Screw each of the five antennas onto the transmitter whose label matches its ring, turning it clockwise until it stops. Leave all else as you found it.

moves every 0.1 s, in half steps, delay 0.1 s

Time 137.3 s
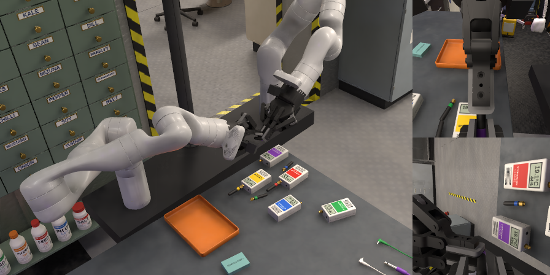C536 R516710521563556553457583464024e395681448 L522712527437557447436500576008e596625632

hold
R500500500500500500476
hold
hold
hold
hold
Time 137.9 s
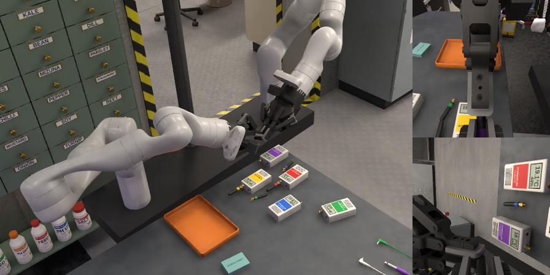C536 R516710521563556553457583464013e395681448 L522712527437557447436500576008e596625632

hold
hold
hold
L500500500500500500516
hold
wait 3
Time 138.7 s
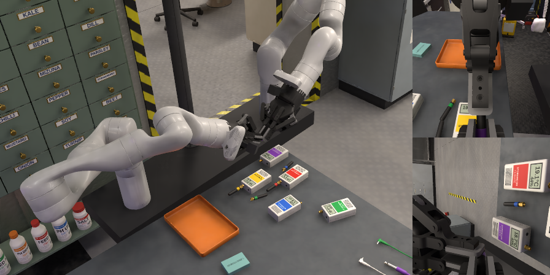C536 R516710521563557553457583464008e395681448 L522712527437556447436500576021e596625632

hold
R496496498 L502502502
R492494494 L504502506
R477482479498500502500 L511506512500500500540
R454466460496500506500 L519510517502500498500
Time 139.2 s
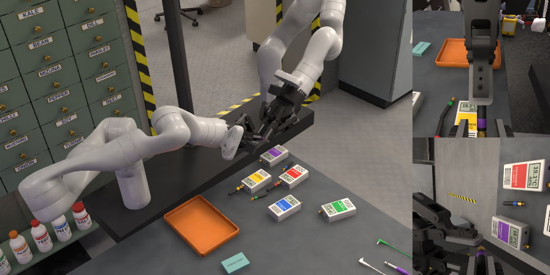C536 R513708519563557553456582463008e392681449 L523713528437557447435500576024e597626633

R448464456496500506500 L523518521508500492500
R461474470496498504500 L521528525515502481500
R479486485 L515534527523504473500
R494494494 L515536525526504467500
L515536525528502465500
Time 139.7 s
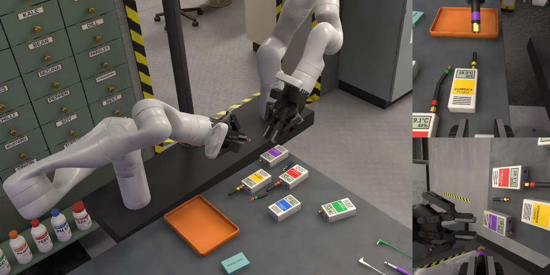C536 R505702512561560551454580461008e385681451 L529721535448575458437500578025e580617633

L515534525526502465500
L515534525526504465500
L515528521525502469500
L511520516517502475500
L504512508509502484500
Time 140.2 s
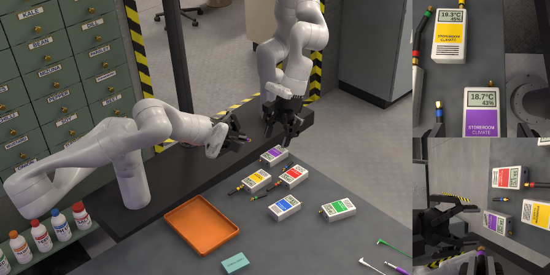C536 R505702512561560551454580461008e385681451 L533729541471593478439500579064e565614626

L500506502506500492500
hold
hold
hold
L500504500
L500510498
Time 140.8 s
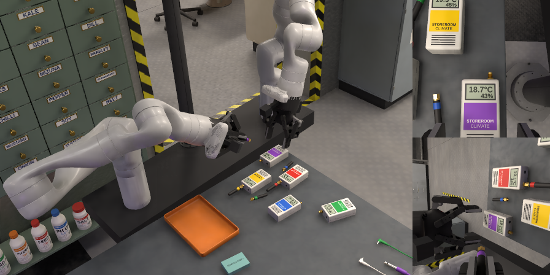C536 R505702512561560551454580461008e385681451 L533730542474595480439500579064e563614624

L494524494
L490534492
L490540492
L490538492
L492528494
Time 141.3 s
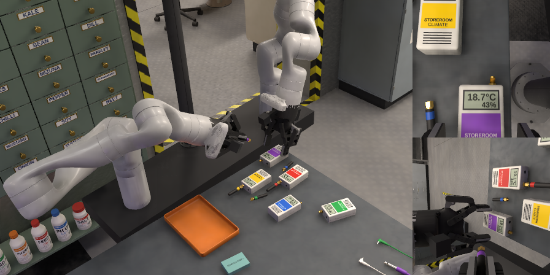C536 R505702512561560551454580461008e385681451 L531738540474595481439500579064e565617617

L496514498
L500504498
hold
hold
L500498500500500500470
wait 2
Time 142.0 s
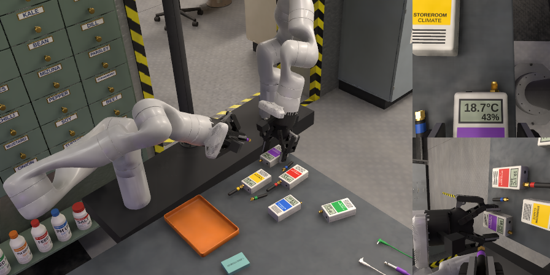C536 R505702512561560551454580461008e385681451 L530741539474595481439500579064e565617616

hold
hold
hold
hold
hold
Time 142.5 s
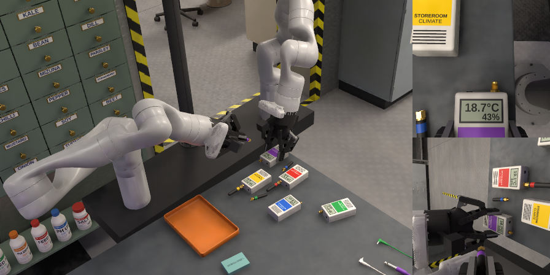C536 R505702512561560551454580461008e385681451 L530741539474595480439500579044e565617616

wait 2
L500490500
L500476500
L500460498498500502500
L502454498496500506500
L504462492489500515500
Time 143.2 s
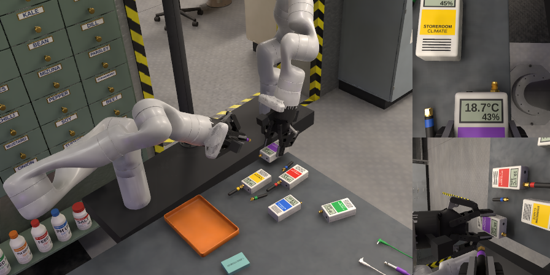C536 R505702512561560551454580461008e385681451 L530733539473594479439500579044e565615621

R502502502 L503474486481498523500
R506506506 L505480486477496529500
R510508510 L507480486475498531500
R517510513502500498500 L509482484476498533500
R525516519 L509480484476496535500
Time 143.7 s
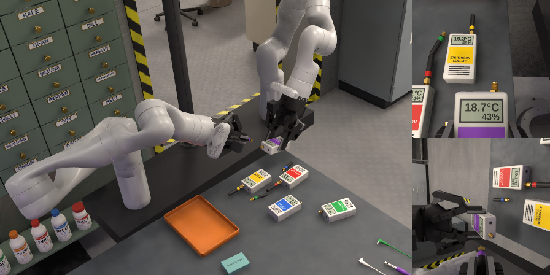C536 R507703514561560552454580461008e387681450 L531727535452578460437501578044e581618630

R531522525502500498500 L507478484474496535500
R531520525502502496500e528508491 L507480488479498527500
R525518521502502496500e522510491 L506486492487498519500
R515512511e510504496 L502494496492500510500
R506504506e504500500 L502500498
